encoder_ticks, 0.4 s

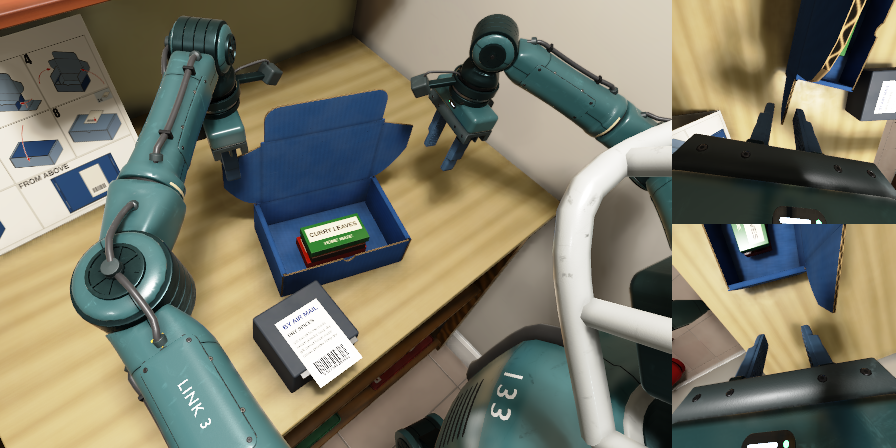R joints 73 47 -61 94 82 -104 -39, 496 -250 175, 1 7 -100, 99 -14 0, 48. L joints 89 11 -76 50 86 -97 -60, 602 86 188, -2 -10 -99, -99 15 0, 28. Torso joints 378. Base. Camera 113 270 758, 45 -39 -80, -50 -85 13
2882,2584,1356,3116,2982,866,1601,48,3056,2178,1178,2613,3022,950,1360,28,378,0,0,2048

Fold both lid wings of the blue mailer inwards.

2931,2479,1354,2922,2956,870,1515,43,3057,2178,1178,2613,3022,950,1360,28,378,0,0,2048
